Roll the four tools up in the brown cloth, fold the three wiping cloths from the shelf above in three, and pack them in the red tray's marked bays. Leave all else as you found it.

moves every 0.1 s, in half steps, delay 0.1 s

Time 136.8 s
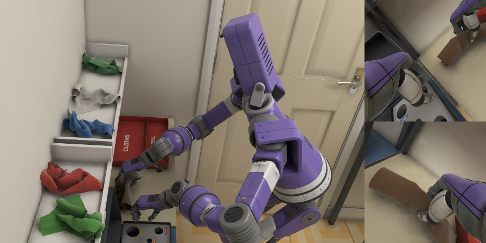C536 R473816565490600500401490494013t515533624i520561626m504562626r487562621e546784627 L492806515487599503597514478027t515474624i521432625m504432625r487432622e560733448

hold
hold
hold
hold
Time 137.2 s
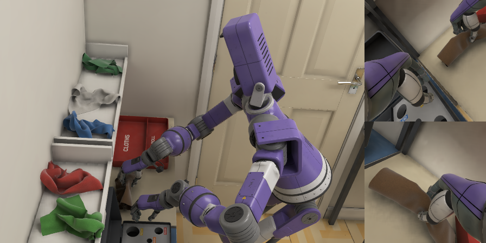C536 R473816565490600500401490494014t515532624i521561625m504562626r487562621e546784627 L492806515487599503597514478027t515474624i521432625m504432625r487432622e560733448

hold
Rr501499500
hold
Ri499500501
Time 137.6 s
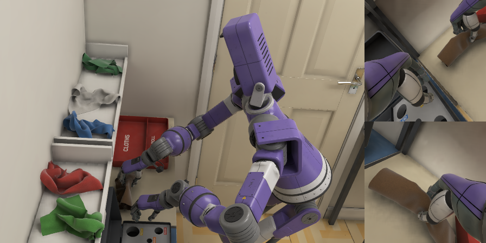C536 R473816565490600500401490494014t515532624i521560625m504562626r487561621e546784627 L492806515487599503597514478027t515474624i521432625m504432625r487432622e560733448

hold
hold
hold
Rr499500500
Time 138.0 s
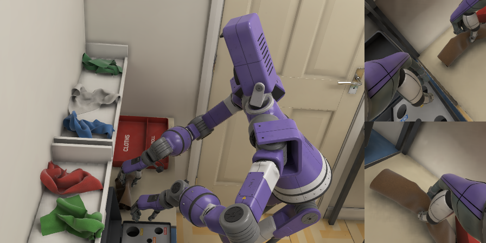C536 R473816565490600500401490494014t515532624i520561626m504562626r488561622e546784627 L492806515487599503597514478027t515474624i521432625m504432625r487432622e560733448

Ri501499499
hold
hold
hold
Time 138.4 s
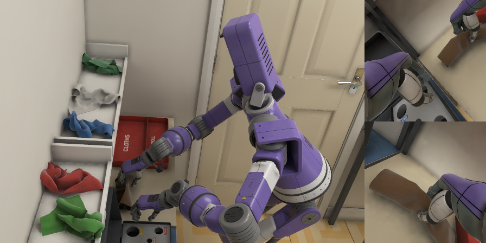C536 R473816565490600500401490494014t515532624i521561625m504562626r487561622e546784627 L492806515487599503597514478027t515474624i521432625m504432625r487432622e560733448

hold
hold
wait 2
Ri499500500
Rt499502500
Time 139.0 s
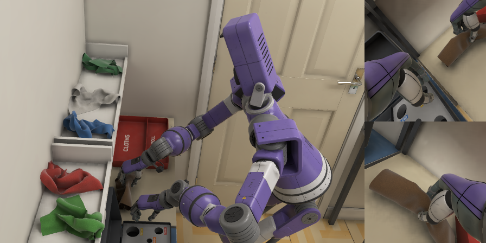C536 R473816565490600500401490494014t515532624i521561625m504562626r487562622e546784627 L492806515487599503597514478027t515474624i521432625m504432625r487432622e560733448

Rr501500500
hold
hold
hold
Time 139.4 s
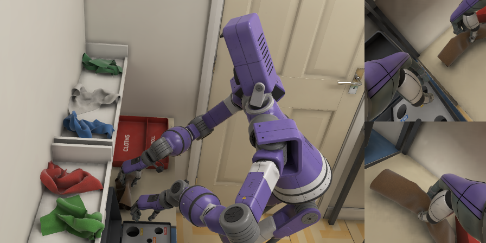C536 R473816565490600500401490494014t515533625i520561625m504562626r488562622e546784627 L492806515487599503597514478027t515474624i521432625m504432625r487432622e560733448

hold
Rt500501499
Rr499500499
Ri501499500
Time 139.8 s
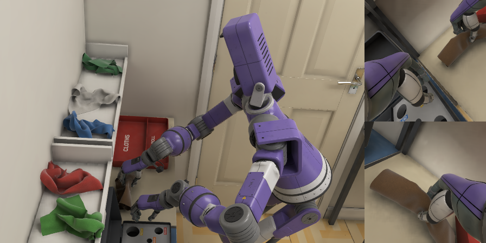C536 R473816565490600500401490494014t515533624i520561625m504562626r488562622e546784627 L492806515487599503597514478027t515474624i521432625m504432625r487432622e560733448

hold
hold
Rr500499500
hold
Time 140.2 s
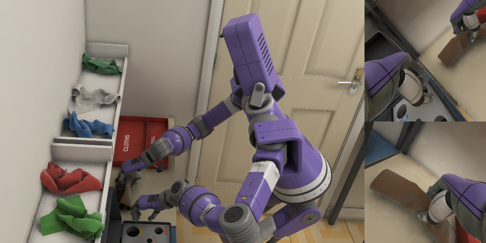C536 R473816565490600500401490494014t515532624i521561626m504562626r487562621e546784627 L492806515487599503597514478027t515474624i521432625m504432625r487432622e560733448

hold
R500500500t501502500i499500500
R500502500r501499500
R498504500
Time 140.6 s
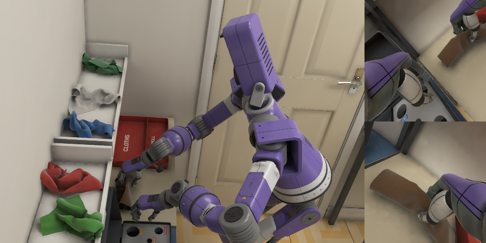C536 R473816565490600500401490494014t515532624i521561626m504562626r487562621e546784627 L492806515487599503597514478027t515474624i521432625m504432625r487432622e560733448

R498506500500500498500
R498508501r500499501
R496510501499500498500i500499499
R496510501499500498500
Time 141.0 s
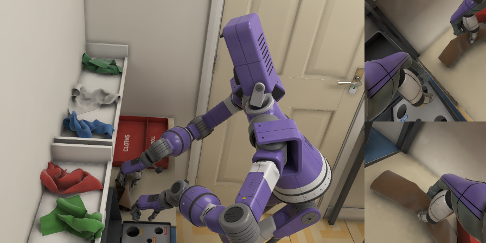C536 R472818565491600500401491494014t516533624i521561626m504562626r488561622e546784627 L492806515487599503597514478027t515474624i521432625m504432625r487432622e560733448

R496510499501500496500t499501499r500500499
R496510499501500496500
R496510499t499501500i501499500
R498508501
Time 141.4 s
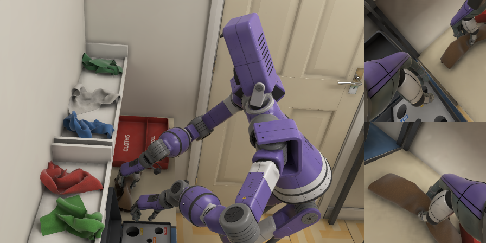C536 R472820565494600500400494494013t515533624i521561625m504561626r488561621e545784626 L492806515487599503597514478027t515474624i521432625m504432625r487432622e560733448

R498506501500500498500
hold
R498502500t499500500
hold
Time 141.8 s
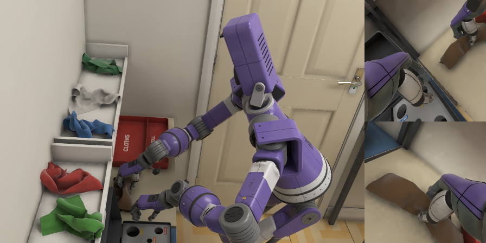C536 R471821565494600500400494494013t515533624i522561625m504561626r488561621e545784626 L492806515487599503597514478027t515474624i521432625m504432625r487432622e560733448

Rt500500499i499500500
hold
hold
hold
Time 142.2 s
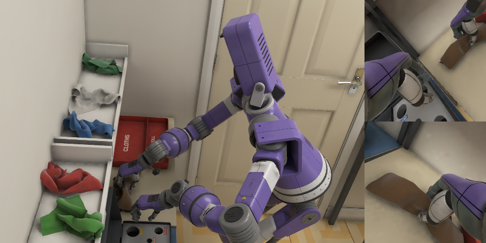C536 R471821565494600500400494494013t515533624i521561625m504561626r488561621e545784626 L492806515487599503597514478027t515474624i521432625m504432625r487432622e560733448

Rt500495501i500505501m500505500r500505500
R500500500499500498500t500487501i500511501m500510500r500510500
Rt500484501i500515500m500514500r500514500
R500500498500500498500t500482500i500517500m500515500r500516500
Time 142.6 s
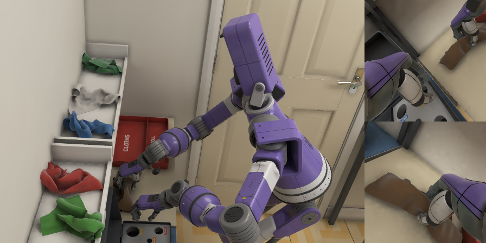C536 R471821565495600499400495494028t515525625i521568626m504568626r488568621e545784626 L492806515487599503597514478027t515474624i521432625m504432625r487432622e560733448

Rt500487500i500514500m500514500r500513500
R500500500500500498500r500510500
hold
R498498500500500498500
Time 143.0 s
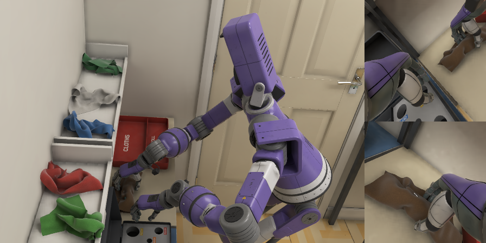C536 R471821565497600500400497494059t515510625i521584626m504584626r488584621e545784625 L492806515487599503597514478027t515474624i521432625m504432625r487432622e560733448

R498500500500500498500
hold
R500500500499500498500
hold
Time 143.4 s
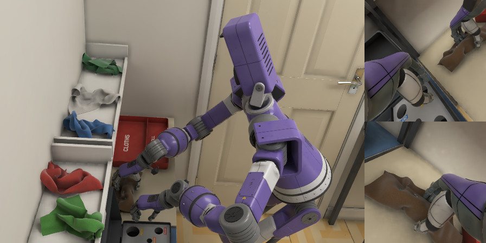C536 R471821565498600500400498494060t515509625i521584626m504584626r488585621e544783625 L492806515487599503597514478027t515474624i521432625m504432625r487432622e560733448

R500500500500500498500
R500502500500500498500
R500500500500500498500
R500500500500500498500
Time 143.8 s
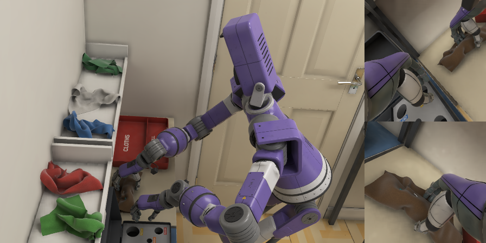C536 R471821565499600500400499494060t515509625i521584626m504584626r488585621e544783625 L492806515487599503597514478027t515474624i521432625m504432625r487432622e560733448

hold
R500500500
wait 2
R500486500
R500470502
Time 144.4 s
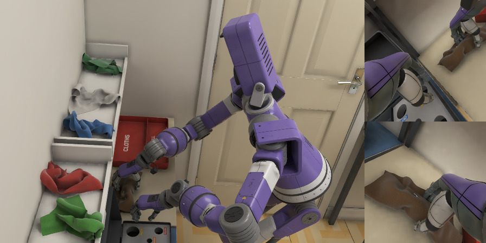C536 R471821565500600500400500494060t515509625i521584626m504584626r488585621e544783624 L492806515487599503597514478027t515474624i521432625m504432625r487432622e560733448

R500452508e486486513
R504446517500498498500
R509448537500496498500
R517456556500492500500
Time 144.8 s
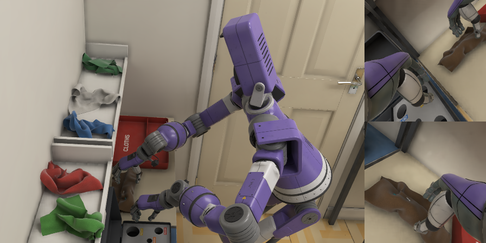C536 R472811567500600500400500493060t515509625i521585626m504584626r488585621e541781627 L492806515487599503597514478027t515474624i521432625m504432625r487432622e560733448

R519468571500490500500
R520478573500490500500
R521482578500490500500
R522484576500490502500
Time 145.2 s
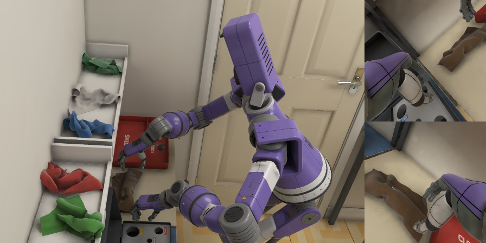C536 R476805581499600500401499487060t515509625i521585626m504584626r488585621e545780639 L492806515487599503597514478027t515474624i521432625m504432625r487432622e560733448

R522490574499488504500e537484580
R521494569499488506500e542480579
R520498561498488508500
R516500550498490508500
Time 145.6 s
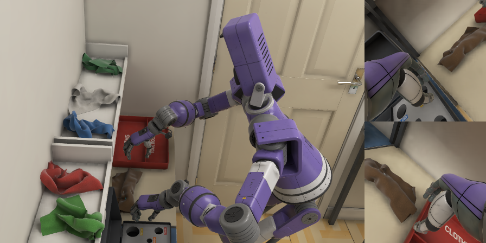C536 R480803596496600499402496479060t515509625i521585626m504584626r488585621e552777655 L492806515487599503597514478027t515474624i521432625m504432625r487432622e560733448

R511502536499492506500
R508500527
R505500514500498502500
hold
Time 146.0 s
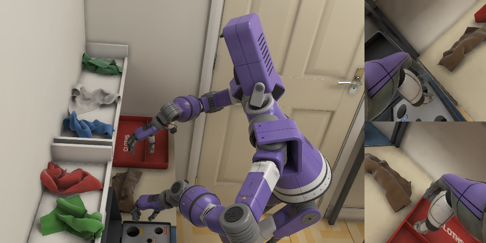C536 R483803603492600498404492474060t515509625i521585626m504584626r488585621e560774664 L492806515487599503597514478027t515474624i521432625m504432625r487432622e560733448

hold
hold
R496500499502496500500t500506500i500497500m500494500r500494500 L497500505498504501500t500502500i500498500m500498500r500498500
R493500496504492501500t500511500i500491500m500489500r500489500 L491500510496508501500
R490502491506486501500i500490500m500493500 L488500515493514502500
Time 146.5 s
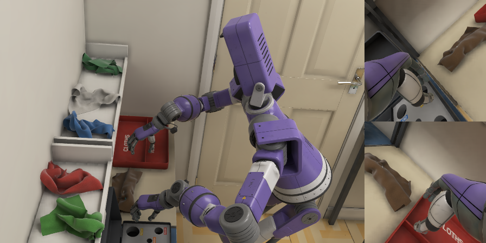C536 R482803603491600498404491473059t515510625i521584626m504583626r488584621e560774665 L492806515486599503596514477028t515475624i521432625m504432625r487431622e560733449

R489502487508482502500t500504500i500496500m500494500r500495500 L484500521491518504500
R485502486509478504500t500499500i500498500m500499500r500498500 L481500526489522503500
R483502485509476504500t501504499i500495499m500497499 L479500528489524503500
R484502483509474504500t500502500i500497500m500499500 L477500527488526505500
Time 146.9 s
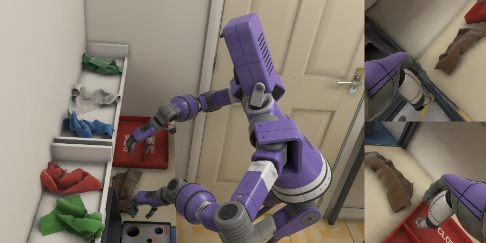C536 R480803601490599502408491462042t515518625i521576626m504574626r488575621e557773664 L489806519484599498593514465031t515476624i521430625m504430625r487430622e555733451

R484502483509474504500t500504499i500496499m500498499 L479500528488526505500
R484502483509474504500t500499500i500501500m500500501 L479500528488526505500
R483502485509474504500t500499500m501500500 L478498529488526505500
R483502485509476504500t500499500m500501500 L478498529486526505500
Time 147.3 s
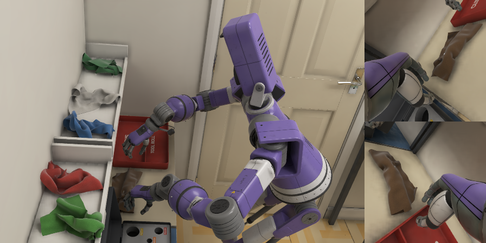C536 R476804598486599507417492445036t515522624i521572625m504573625r488574621e553771662 L484806524480598493584513448031t515476624i521430625m504430625r487430622e549732454

R484500483511476505500 L479500528486526505500e465484524
R484502483511474505500 L477504527488524505500e467488525
R483502485509474504500 L477506527492524508500e471494524
R483504485509476504500 L476508529494524509500
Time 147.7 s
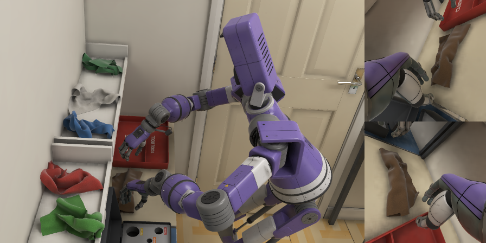C536 R473804595481598512429495430038t515521624i521573625m504574625r488574621e549769660 L479806530475596488573511432031t515476624i521430625m504430625r487430622e543730459

R482506483509476506500 L474508528493526511500
R482508481508476508500 L473510526493524511500
R482510481508476510500 L475512527494524509500
R482510481508476510500 L475512527494524509500
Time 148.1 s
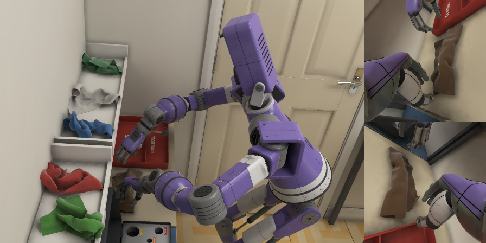C536 R469805591475596514442497419038t515521624i521573625m504574625r488574621e545768658 L474807536466593489559512420031t515476624i521430625m504430625r487430622e537730464

R482510483508478510500 L473510526493524511500
R480510480506478510500 L473512526493524511500
R480510480506476510500 L473512526493524511500
R482512481508476510500 L473512526493526511500
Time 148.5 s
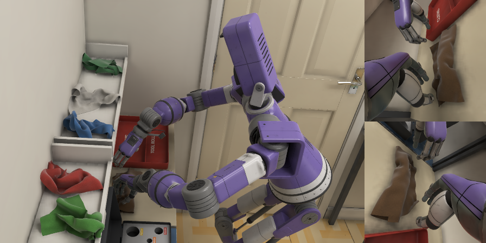C536 R465807588466593514456498410038t515521624i521573625m504574625r488574621e542767655 L468810541458590491544511411031t515476624i521430625m504430625r487430622e532730470

R482514483508478510500 L475516525494524509500
R485520486506482510500 L479524519494518507500
R490524491502486507500 L484534513497514505500
R495526497501490504500 L490532508499510504500
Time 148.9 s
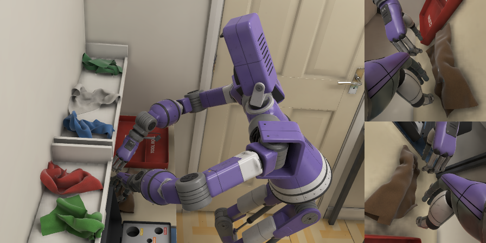C536 R460810584457590513471500404038t515521624i521573625m504574625r488574621e539767652 L463813546452587494528509404031t515476624i521430625m504430625r487430622e528731476

R498522500501494502500 L495526505500506502500
R500514498 L495514503
hold
hold
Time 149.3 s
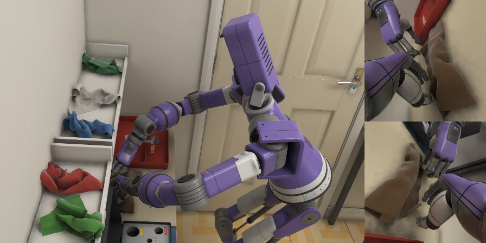C536 R460814583455588512476500403038t515521624i521573625m504574625r488574621e540768651 L461819548450586496523508403031t515476624i521430625m504430625r487430622e527734479

hold
R500502500
R500504500 L500504498502500500500
R500508500500498500500 L500506498
R500510498 L500508498502500500500
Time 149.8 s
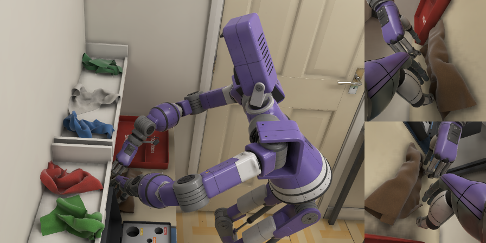C536 R460815583455588512476500403038t515521624i521573625m504574625r488574621e540768651 L461819547450586496523509403031t515476624i521430625m504430625r487430622e527735479

R499512498 L500508500
R499512498 L500510500504500501500
R498512500 L500510500
R500512498500500502500 L500510498504500501500
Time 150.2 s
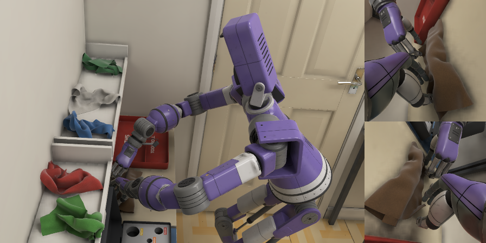C536 R460817583455589511476500403038t515521624i521573625m504574625r488574621e540769650 L461821548449586498523511403031t515476624i521430625m504430625r487430622e528738478

R500510498 L498506500
R500510500 L500508498
R500508500 L500506500501502502500t500500501
R500506500
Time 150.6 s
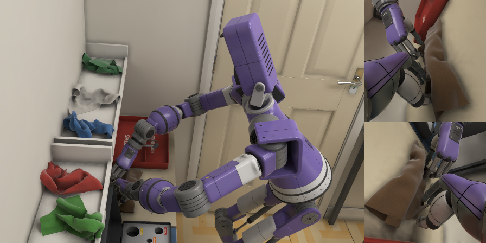C536 R459819583454588511476500403038t515521624i521573625m504574625r488574621e540769650 L461822547449586499523512403031t515476624i521430625m504430625r487430622e528740478

L498506500502500500500
hold
Lt501501500
Lt502501500
Lt502502500
Lt503502501
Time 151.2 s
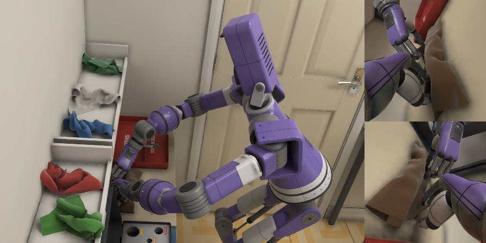C536 R460820582454588511476500403038t515521624i521573625m504574625r488574621e540770650 L461822547448586500523513403030t514475624i521430625m504430625r487430622e529741478

Rt500502500i500497500m500498500r500498500 Lt502499501i500501501m500503500r500504500
Rt500504500i500495500m500495500r500495500 Lt501496500i500503500m500505500r500506500
Ri500495500 Lt501495500i500504500m500505500
Rt500504500i500495500m500495500r500495500 Lt501494500i500506500m500505500r500506500
Rt500503500i500495500m500495500r500495500 Lm500505500r500506500
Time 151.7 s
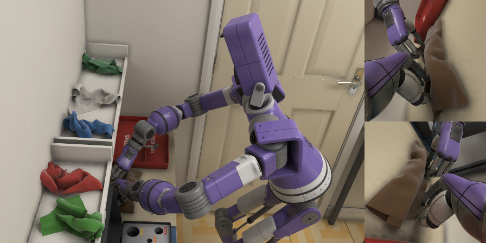C536 R460820582454588511476500403030t515524624i521569625m504569625r488570621e540770650 L461822547448586500523513404024t513473624i521433625m504435625r487435622e529741477

Rt500503500i500495500m500495500r500495500 Lt502495500i500505500m500505500r500506500
Rt500503500i500494500m500495500r500495500 Lt502494500i500506500m500505500r500506500
Rt500503500i500494500m500495500r500495500 Lm500505500r500506500
Rt500504500i500494500m500495500r500495500 Lt502494500i500505500m500505500r500506500
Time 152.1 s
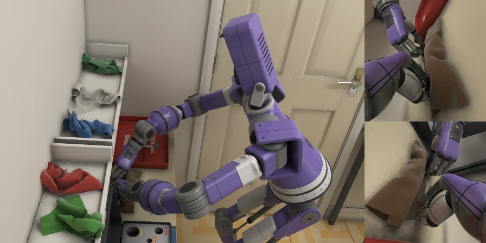C536 R460820582454588511476500403020t515528624i521562626m504563625r488564621e540770650 L461822547448586500523513404012t513468625i521439626m504441625r487443622e529741478

Rt500504500i500494500m500495500r500495500 L502504500t502494500i500506500m500505500r500506499
Rt500504500i500494500m500495500r500495500 Lt502494500i500507500m500505500r500506499
Rt500504500i500494500m500495500r500495500 Lt501494500i500508499m500505500r500506500
Rt500504500i500494499m500495500r500495500 Lt501494500i500509498m500506500
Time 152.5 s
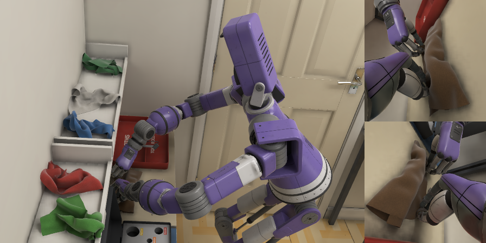C536 R460820583454588511476500403009t515532624i521555626m504557625r488557622e540770650 L461822548448585500522514404002t515462625i521443627m504447626r487450621e529741477

Rt500504500i500493499m500495500r500495500 Lt500493500i500510498m500506500
Rt500504500i500494499m500495500r500495500 Lt500493499
Rt499504500m500495500r500495500 Lt500493498i500506498m500503498
Rt500505500m500495500r500495500 Lt501484495i499512496m501506497
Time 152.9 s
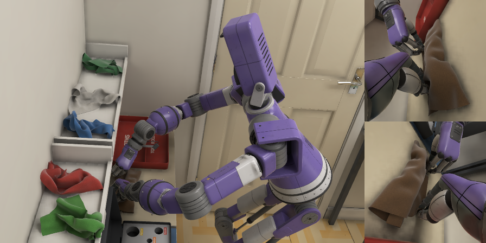C536 R460820583454588511476500403000t515535625i521549625m504551626r488551622e540770650 L461822548448585500522514404000t515460626i521446627m504450627r487453622e529741477

Rt500507500m500496500 Lt502478492i499515494m501508496
Rt500506499 Lt502476492i499517494
Rt501510497i500495498m500497498
Rt502517494i499491496m501495497
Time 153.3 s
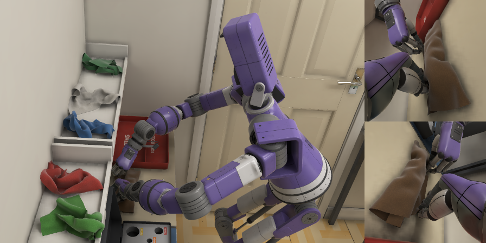C536 R460820583454588511476500403000t514536626i521548625m504548626r488547622e540770650 L460822548448585500522514404000t515458626i523447627m504451627r487453622e529741477

Rt502522492i499489495m501494497
Rt502522492
Lt502477491
hold
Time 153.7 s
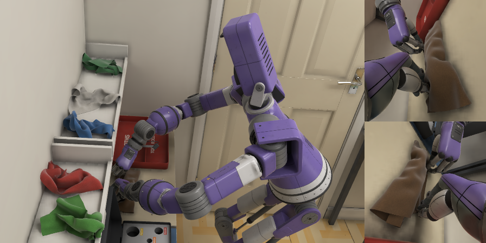C536 R460820583454588511476500403000t515537625i524546624m504546625r488547622e540770650 L460822548448585500522514404000t515458626i525448626m504451627r487453622e529741477

Ri496491496
hold
hold
hold
Ri497490495
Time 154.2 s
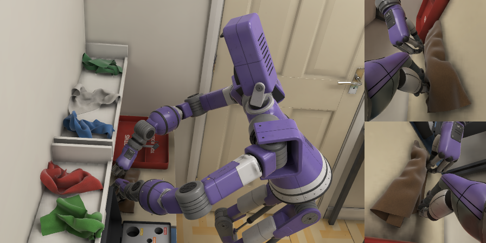C536 R460820583454588511476500403000t514539625i522547625m504546625r488547622e540770650 L460822548448585500522514404000t515459626i524448626m504451626r487453622e529741477

hold
Ri498489495
hold
hold
hold
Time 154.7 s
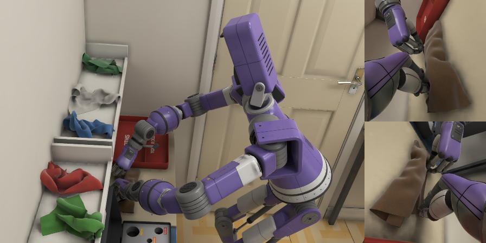C536 R460820583454588511476500403000t513539625i519548625m504546625r488547622e540770650 L460822548448585500522514404000t515459626i524448626m504451626r487453622e529741477

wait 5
R500492498 L504500499
R503482497 L507492498497500497500
R505476497 L506482500
R507476498 L506476501t501482494i495512496m501506497
R505476497 L506476500t500486496i496509497m501505498
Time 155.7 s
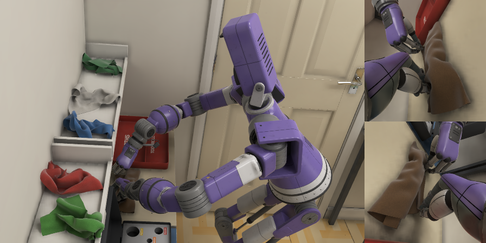C536 R460817582454588511477500403000t513539625i519548625m504546625r488547622e540769650 L461820547449586499523513403000t515458626i525448626m504451626r487453622e529739477

R505478497 L504478499
R503486497 L502486499499500498500
hold
R500500500500500498500
